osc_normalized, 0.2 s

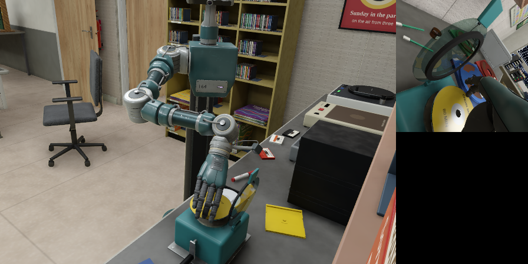R 673 -33 138, 6 -19 -98, 97 -20 10, 96, tips 16 -23 117, 23 121 117, 4 97 126, -14 121 116, -28 113 96. Camera 1346 -143 662, -91 8 -41, 7 100 5

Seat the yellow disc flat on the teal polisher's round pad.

[0.021, 0.046, -0.043, -0.005, 0.003, 0.006, -1.00, 0.000, 0.000, 0.000, 0.000, 0.000, 0.000, 0.000, 0.000, 0.000, 0.000, 0.000, 0.000, 0.000, 0.000, 0.000]
